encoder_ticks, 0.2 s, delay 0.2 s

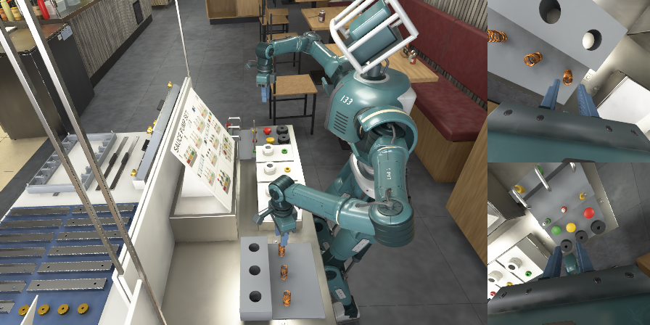R joints 119 74 -104 120 104 -98 67, 363 -319 262, 0 0 -100, -34 -94 0, 27. L joints 94 78 -110 124 -98 76 -116, 349 330 96, 0 0 -100, 29 -96 0, 34. Torso joints 424. Base. Camera 418 992 913, 4 -79 -61, -100 0 -6
3397,2887,865,3416,3229,936,2805,27,3114,2930,801,3453,928,2918,728,34,424,0,0,2048

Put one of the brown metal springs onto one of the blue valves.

3394,2887,864,3417,3226,939,2805,27,3105,2926,789,3447,915,2900,731,34,426,0,0,2048
